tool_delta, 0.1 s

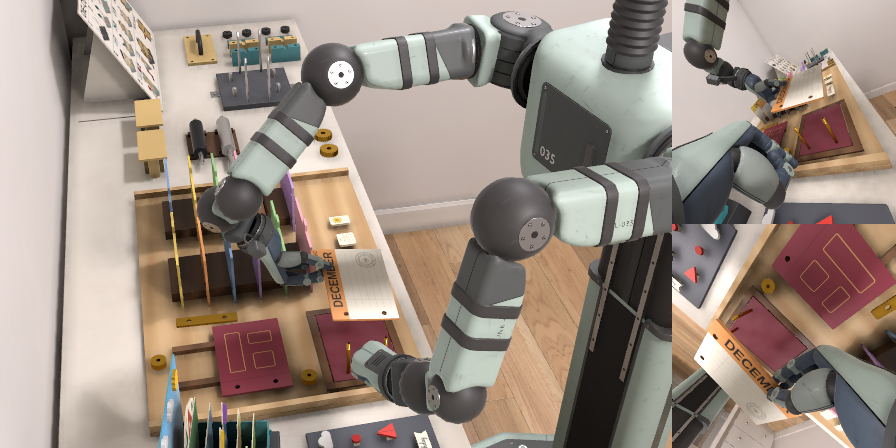R -13 944 1125, 98 16 10, -17 98 5, 0, tips 13 33 104, 20 45 106, 5 44 105, -8 36 47. L 70 986 930, 5 92 38, 68 25 -69, 0, tips 18 -37 68, 14 -41 105, 5 -36 63, -8 -34 56. Base. Camera 1087, 0 60 80, 100 -1 0

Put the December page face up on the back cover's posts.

R509527506509500500500t502513495i499494497m500495498r500500500 L500500500t501500500i499500500m500500500r500500499 B500500500
